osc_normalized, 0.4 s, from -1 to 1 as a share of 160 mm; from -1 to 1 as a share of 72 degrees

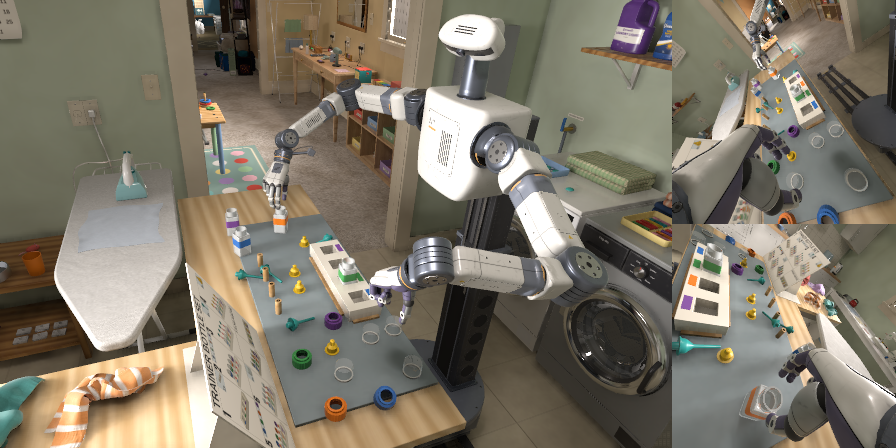R 516 -359 133, 0 0 -100, 62 78 0, 53, tips 15 13 124, 24 81 125, 6 81 125, -10 40 66, -21 39 60. L 450 385 227, 0 0 -100, -17 99 0, 50, tips 15 -14 125, 24 -79 126, 6 -79 126, -10 -40 66, -21 -39 59. Base. Camera 850 1027 866, -32 -80 -50, -94 35 4

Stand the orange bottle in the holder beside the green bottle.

[-0.002, -0.009, -0.160, 0.000, -0.001, 0.007, 0.15, 0.000, 0.043, 0.000, 0.000, -0.047, 0.000, 0.000, -0.043, 0.000, 0.000, 0.000, 0.000, 0.000, 0.000, 0.000, 0.000, 0.000, 0.000, 0.000, 0.000, 0.000, -0.06, 0.000, 0.000, 0.000, 0.000, 0.000, 0.000, 0.000, 0.000, 0.000, 0.000, 0.000, 0.000, 0.000, 0.000, 0.000, 0.000, 0.000, 0.000]
